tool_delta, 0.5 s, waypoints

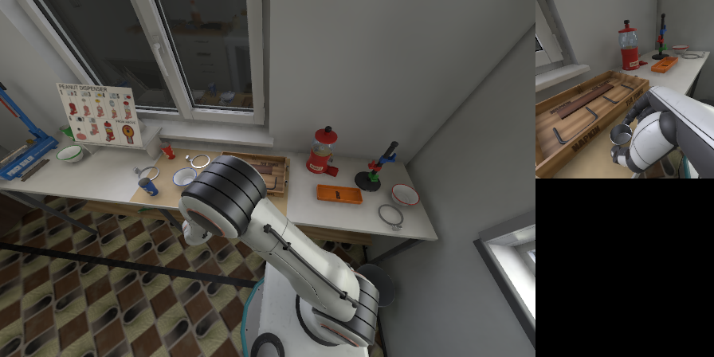R -168 767 458, -19 75 64, 95 -2 31, 26, tips 22 33 176, 22 99 177, 9 61 96, -14 57 86, -30 57 77. Base. Camera 1589, 0 79 62, 100 0 0

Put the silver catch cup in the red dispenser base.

R527501469500500500485t500511498i501491499m500501495r500501495l500502496 B500500500
